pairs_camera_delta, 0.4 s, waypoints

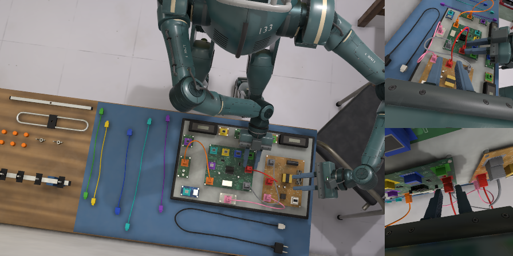R 206 127 1364, -12 90 41, 99 15 -3, 27. L 341 178 1254, -81 15 57, -1 -97 24, 26. Base. Camera 1420, 1 -21 -98

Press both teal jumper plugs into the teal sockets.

R: position x=-2 y=-121 z=-70 rotation rx=+18.8 ry=+3.1 rz=-0.4 | L: position x=+0 y=+0 z=+0 | base forward=+0 left=+0 turn_left=+0.0
